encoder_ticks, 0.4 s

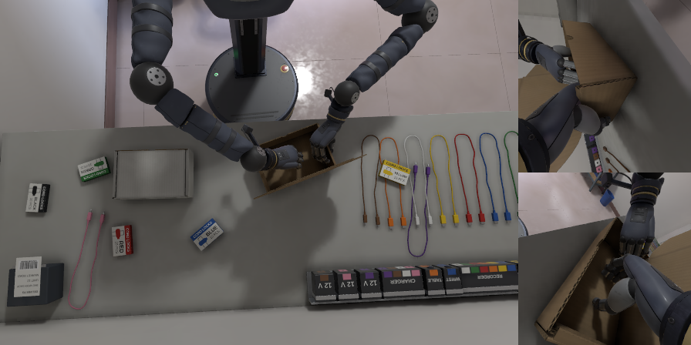R joints 90 8 -122 67 -35 38 98, 547 70 818, 14 5 -99, -30 95 1, 49, tips 15 15 124, 22 80 125, 4 78 125, -12 78 122, -28 81 110. L joints 35 57 -60 116 23 -41 -19, 542 214 826, 67 29 -68, -32 94 8, 4, tips 11 -37 123, 21 -55 124, 4 -56 124, -13 -56 122, -28 -57 109. Torso joints 665. Base. Camera 712 -42 1778, -14 2 -99, 9 100 1
3074,2136,665,2815,1646,2478,3165,49,15,15,124,22,80,125,4,78,125,-12,78,122,-28,81,110,2450,2700,1364,3370,2310,1583,1831,4,11,-37,123,21,-55,124,4,-56,124,-13,-56,122,-28,-57,109,665,0,0,2048

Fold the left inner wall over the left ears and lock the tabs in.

3057,2127,663,2791,1644,2489,3154,46,16,15,124,22,76,126,4,78,125,-12,78,122,-28,81,110,2433,2689,1357,3333,2294,1628,1822,0,19,-72,105,20,-39,116,4,-50,120,-12,-53,121,-27,-57,109,664,0,0,2048
